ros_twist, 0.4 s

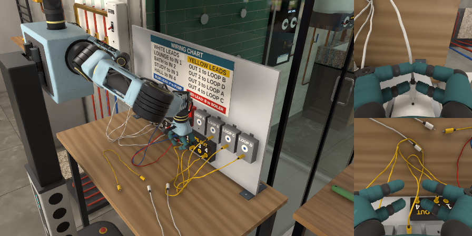R 359 -340 204, 4 0 -100, 0 100 0, 25, tips 19 -20 109, 19 21 109, -19 20 109, -19 -20 109. L 455 280 179, 2 0 -100, 0 100 0, 0, tips 19 5 107, 19 -5 107, -19 -11 107, -19 11 107. Base. Camera -268 -1089 884, 55 68 -49, 78 -62 1

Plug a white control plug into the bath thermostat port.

right_twist: {linear: {x: 0.000, y: 0.000, z: 0.000}, angular: {x: 0.00, y: 0.00, z: 0.00}}
right_gripper: {position: 0.025}
right_thumb: {thumb_x: 0.000, thumb_y: 0.000, thumb_z: 0.000}
right_index: {index_x: 0.000, index_y: 0.000, index_z: 0.000}
right_middle: {middle_x: 0.000, middle_y: 0.000, middle_z: 0.000}
right_ring: {ring_x: 0.000, ring_y: 0.000, ring_z: 0.000}
left_twist: {linear: {x: 0.019, y: 0.003, z: 0.002}, angular: {x: 0.00, y: 0.00, z: -0.01}}
left_gripper: {position: 0.000}
left_thumb: {thumb_x: 0.000, thumb_y: 0.000, thumb_z: 0.000}
left_index: {index_x: 0.000, index_y: 0.000, index_z: 0.000}
left_middle: {middle_x: 0.000, middle_y: 0.000, middle_z: 0.000}
left_ring: {ring_x: 0.000, ring_y: 0.000, ring_z: 0.000}
cmd_vel: {linear: {x: 0.000, y: 0.000}, angular: {z: 0.000}}
